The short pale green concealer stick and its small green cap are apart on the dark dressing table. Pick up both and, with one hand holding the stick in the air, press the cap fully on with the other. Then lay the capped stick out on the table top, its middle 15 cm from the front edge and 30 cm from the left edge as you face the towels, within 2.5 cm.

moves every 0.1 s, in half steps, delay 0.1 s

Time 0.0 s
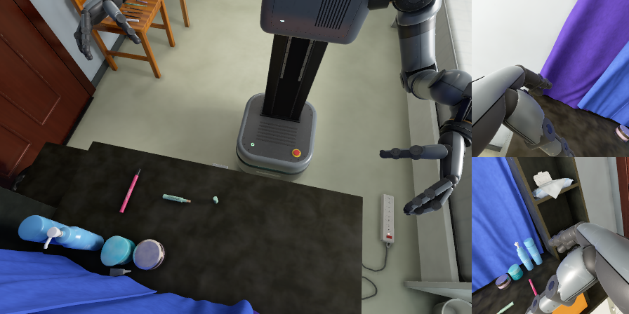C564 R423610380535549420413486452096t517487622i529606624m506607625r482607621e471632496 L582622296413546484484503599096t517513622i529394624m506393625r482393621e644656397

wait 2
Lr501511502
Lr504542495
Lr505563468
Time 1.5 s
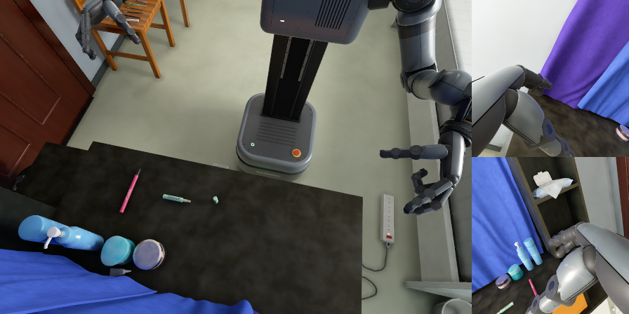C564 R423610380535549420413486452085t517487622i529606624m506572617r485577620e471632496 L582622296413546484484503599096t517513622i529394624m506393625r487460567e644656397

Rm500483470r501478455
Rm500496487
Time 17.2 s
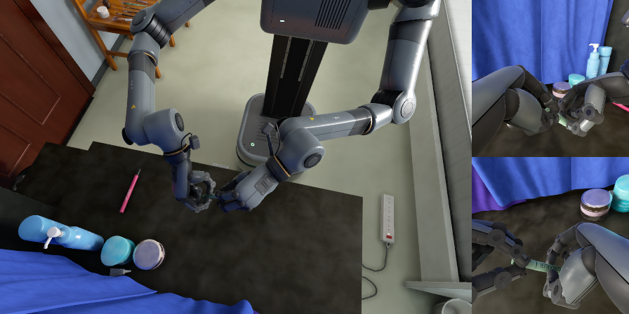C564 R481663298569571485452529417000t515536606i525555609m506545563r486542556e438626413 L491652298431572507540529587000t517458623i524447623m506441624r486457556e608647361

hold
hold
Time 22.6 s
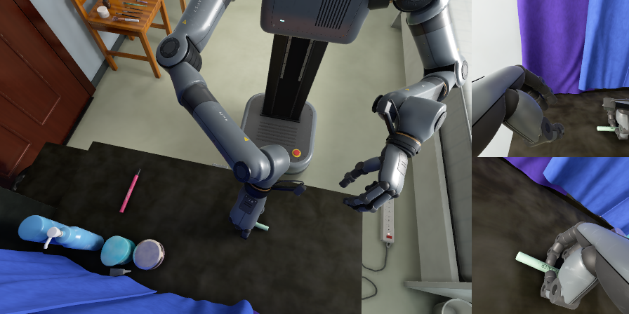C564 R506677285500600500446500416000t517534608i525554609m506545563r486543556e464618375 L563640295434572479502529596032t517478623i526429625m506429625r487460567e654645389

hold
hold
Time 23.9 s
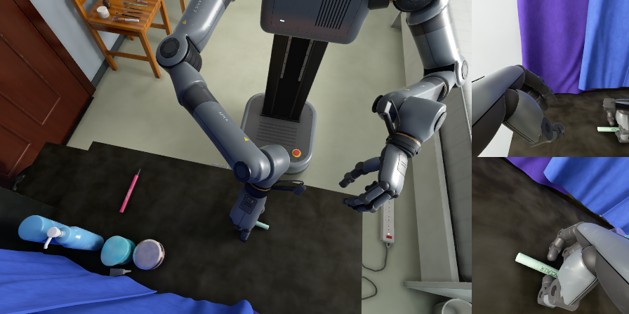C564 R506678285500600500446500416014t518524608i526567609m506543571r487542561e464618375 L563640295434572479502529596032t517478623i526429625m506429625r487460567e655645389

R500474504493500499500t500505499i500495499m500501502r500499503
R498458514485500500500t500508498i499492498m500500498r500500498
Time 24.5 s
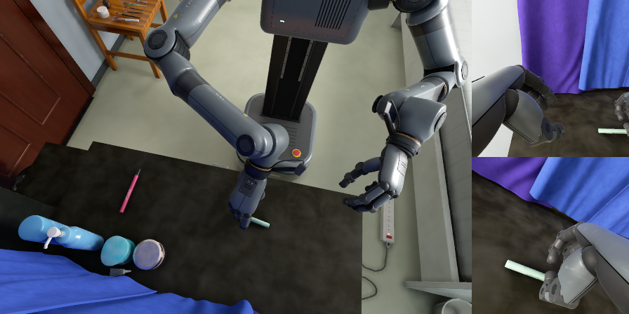C564 R506665291500598480446484417006t518530607i525562608m506543573r487540565e452616383 L563640295434572479502529596032t517478623i526429625m506429625r487460567e655646389

R498468543471500498500e462504542
R498474538475500498500e473500532
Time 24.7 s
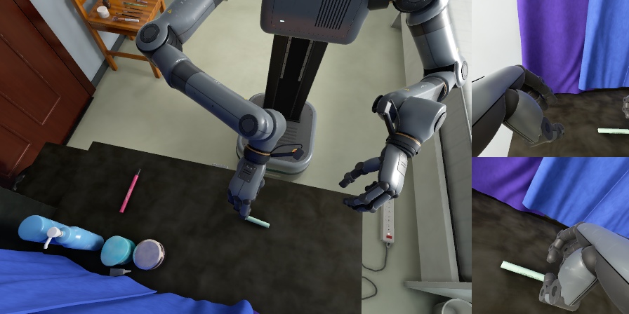C564 R506661295501595469446474420008t517528608i525563609m506543574r487540566e448616388 L563640295434572479502529596032t517478623i526429625m506429625r487460567e655646389

R499482527482500499500i500501500e481492520
R500492515491500500500e490488507
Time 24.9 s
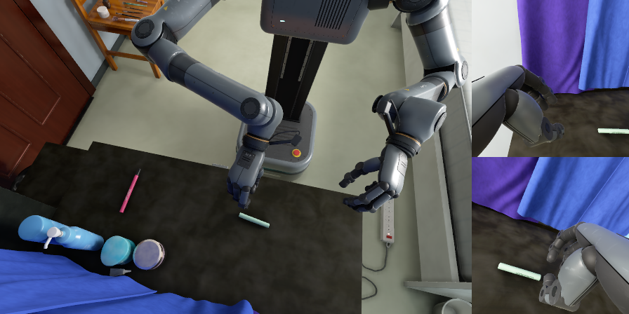C564 R506658299502592460446467422009t517528608i525564609m506543574r487540567e445615390 L563640295434572479502529596032t517478623i526429625m506429625r487460567e655646389

Re496494502
hold
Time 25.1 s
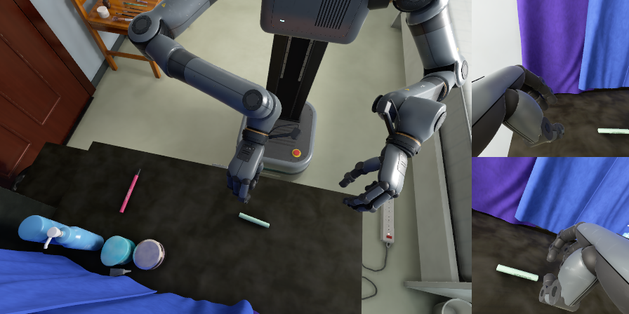C564 R506658300502591458446466423009t517528608i526564609m506543574r487540567e445614391 L563640295434572479502529596032t517478623i526429625m506429625r487460567e655646389

hold
hold
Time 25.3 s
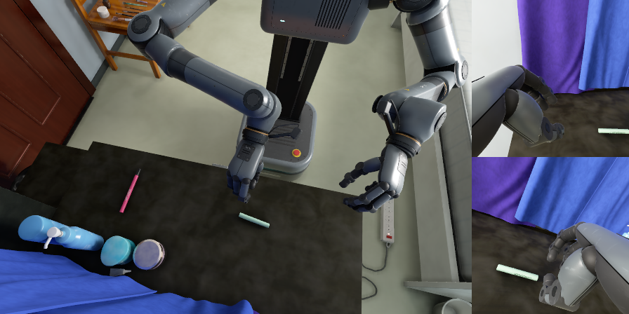C564 R506658300502591458446466423009t517528608i526564609m506543574r487540567e445614391 L563640295434572479502529596032t517478623i526429625m506429625r487460567e655645389

hold
hold
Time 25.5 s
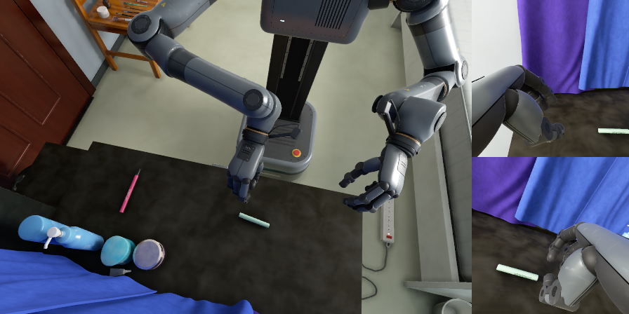C564 R506658300502591458446466423009t517528608i526564609m506543574r487540567e445614390 L563640295434572479502529596032t517478623i526429625m506429625r487460567e655646389

hold
hold
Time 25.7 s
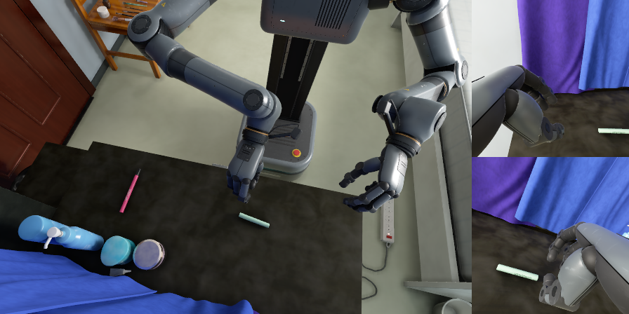C564 R506658300502591458446466423009t517528608i526564609m506543574r487540567e445614390 L563640295434572479502529596032t517478623i526429625m506429625r487460567e655646389

hold
hold
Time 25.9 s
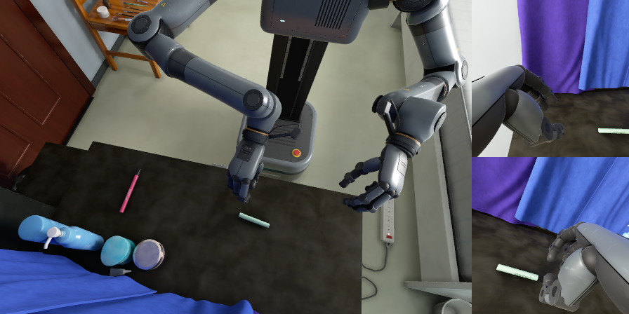C564 R506658300502591458446466423009t517528608i526564609m506543574r487540567e445614390 L563640295434572479502529596032t517478623i526429625m506429625r487460567e655646389

done
